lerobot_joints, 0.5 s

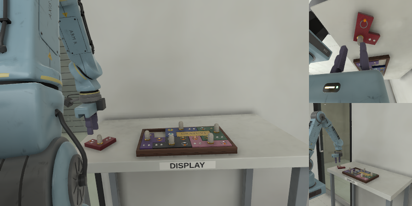R joints -13 20 -4 124 -9 42 88, 451 66 76, 0 0 -100, 100 -2 0, 33. Torso joints 478. Camera -127 -173 284, 97 5 -23, 4 -100 -6
{"j1.pos": -13.1, "j2.pos": 20.0, "j3.pos": -4.1, "j4.pos": 123.9, "j5.pos": -9.0, "j6.pos": 42.2, "j7.pos": 88.1, "grip.pos": 46, "t1.pos": 477.7}

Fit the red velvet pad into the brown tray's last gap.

{"j1.pos": -12.4, "j2.pos": 20.6, "j3.pos": -4.1, "j4.pos": 123.6, "j5.pos": -8.6, "j6.pos": 41.6, "j7.pos": 87.4, "grip.pos": 46, "t1.pos": 477.7}
